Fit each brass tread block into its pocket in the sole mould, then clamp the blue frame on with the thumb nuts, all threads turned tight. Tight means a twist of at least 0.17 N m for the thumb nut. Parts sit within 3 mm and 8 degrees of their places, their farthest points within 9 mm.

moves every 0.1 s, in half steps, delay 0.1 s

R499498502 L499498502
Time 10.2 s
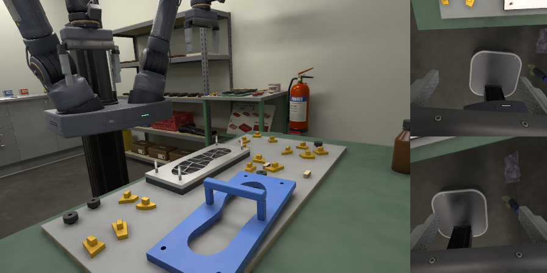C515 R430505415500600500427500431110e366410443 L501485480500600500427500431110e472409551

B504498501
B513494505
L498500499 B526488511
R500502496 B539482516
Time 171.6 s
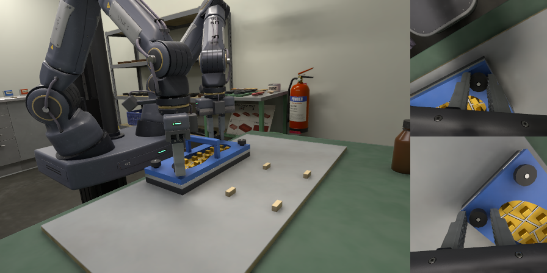C515 R484553378500600500482500598033e438442414 L507553440499600500595500530029e512448503

hold
R498500499500492500500 L500500500501492498500
R497500501500462500500 L500500500501464498500
R497500501500428500500 L498498499500430500500
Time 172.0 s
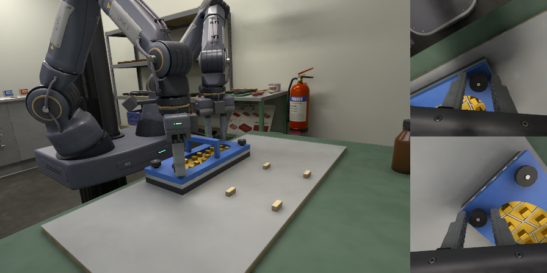C515 R484553378500600500478500597033e438442414 L507553440500600500594500534033e512448503

R497498501500400500500 L497498501500400500500
R498498499501384498500 L497498501500382500500
R498498499501378498500 L497498501500376500500
R497500501500376500500 L498498499498376499500
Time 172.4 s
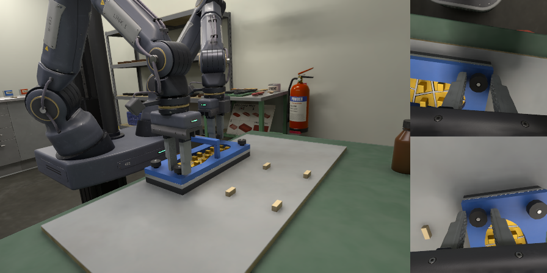C515 R484553378500600500419500559033e434441407 L507553440500600500549500587033e508445501

R499500502498374499500 L498498499500374500500
R499498502500374500500 L499498502500374500500
R498498499500376500500 L499500502500374500500
R498498499500374500500 L497500501500374500500
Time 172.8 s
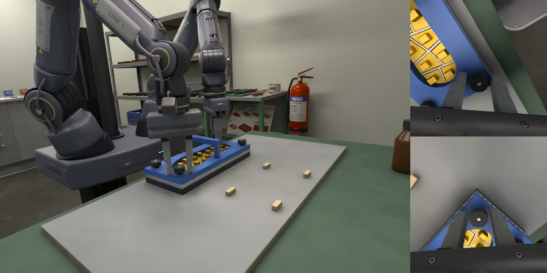C515 R484553378500600500403500475033e430441399 L507553440500600500464500593033e503442498

R497498501500376500500 L498498499500376500500
R499498502500376500500 L500498500500376500500
R499500502500376500500 L499498502500376500500
R499500502500378500500 L497500501500378500500
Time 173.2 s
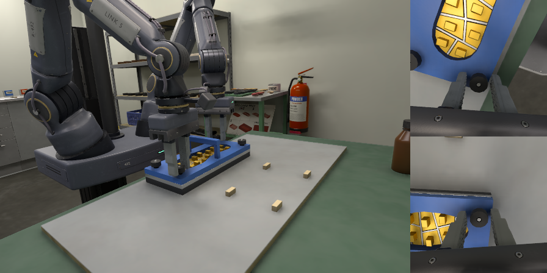C515 R484553378500600500457500410033e426443391 L507553440500600500405500532033e499440496

R497498501500374500500 L497498501500374500500
R497498501498376499500 L497498501500376500500
R498500499498376499500 L499498502500376500500
R499500502500378500500 L499500502499376502500
